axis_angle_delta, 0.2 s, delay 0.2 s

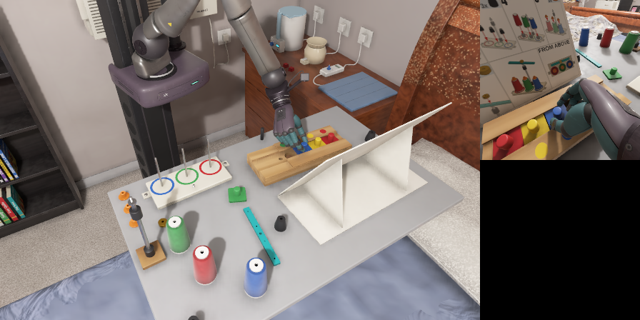R 569 203 59, 54 30 -79, 48 -88 -1, 15, tips 15 26 124, 15 68 126, 6 43 74, -10 41 65, -21 39 59. Base. Camera 1052 -483 754, -55 48 -68, 66 75 -1

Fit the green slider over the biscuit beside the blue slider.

position: -0.4 -3.0 1.7; rotation: 0.12 -0.11 -0.99 2.5; gripper: 2.4; thumb: 0.0 -0.6 0.0; index: 0.0 0.6 0.0; middle: 0.0 0.0 0.1; ring: 0.0 -0.1 0.1; little: 0.1 0.0 0.0
base: 0.0 0.0 0.0
